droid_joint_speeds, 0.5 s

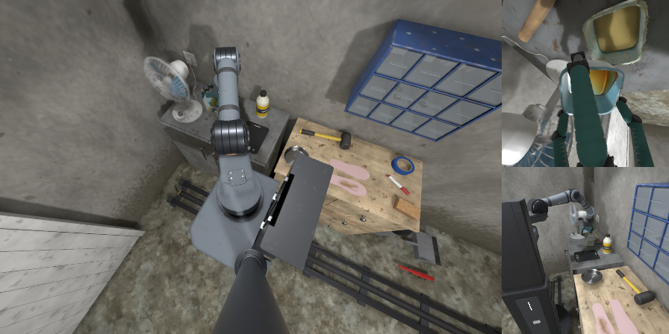R joints 54 6 74 64 36 48 -29, 539 -506 126, 52 9 -85, -84 -15 -52, 105. Torso joints 883. Camera -34 115 914, 18 -37 -91, -90 -43 0

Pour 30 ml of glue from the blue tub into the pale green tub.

[0.02, 0.04, 0.14, -0.20, 0.27, -0.01, -0.01, 0.25, 0.000]
